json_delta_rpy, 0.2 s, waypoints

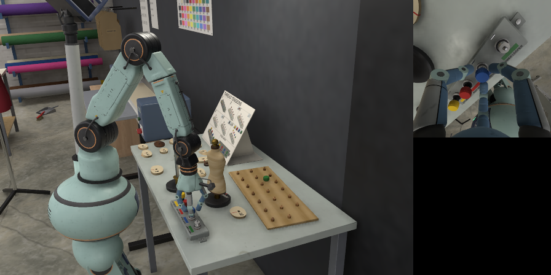R 264 -243 59, 0 0 -100, -99 -12 0, 35, tips 0 -26 146, 23 9 146, -20 16 146. Base. Camera -75 -1384 782, 32 88 -35, 93 -35 -5

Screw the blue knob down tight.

{"arm": {"position": {"x": 0.1, "y": 0.0, "z": 0.5}, "grip": 0.29, "thumb": {"thumb_x": 0.0, "thumb_y": -2.1, "thumb_z": 0.4}, "index": {"index_x": 2.4, "index_y": 5.0, "index_z": 1.0}, "middle": {"middle_x": -4.3, "middle_y": -0.8, "middle_z": 0.5}}, "base": {"forward": 0.1, "left": -0.1, "turn_left": 0.0}}
